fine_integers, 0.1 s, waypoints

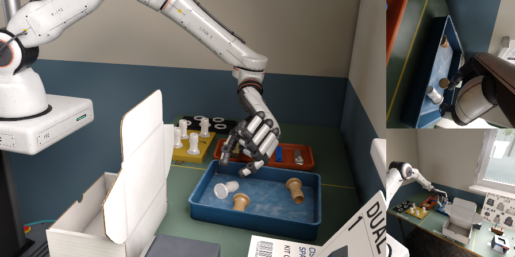R 701 -20 73, -40 -64 -66, 87 -50 -5, 22, tips 21 36 176, 22 97 178, 9 61 105, -14 57 94, -31 56 84. Base. Camera 866 -813 478, -30 88 -36, 95 33 0
70095,-2008,7309,21991,13074,-10374,2243,2142,3575,17626,2168,9747,17786,859,6149,10488,-1399,5704,9397,-3078,5592,8403,0,0,0

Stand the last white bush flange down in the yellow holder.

70072,-1847,6558,20839,14088,-10188,2228,2154,3556,17629,2137,9614,17775,841,6160,10512,-1412,5643,9323,-2970,5601,8357,-81,-35,0
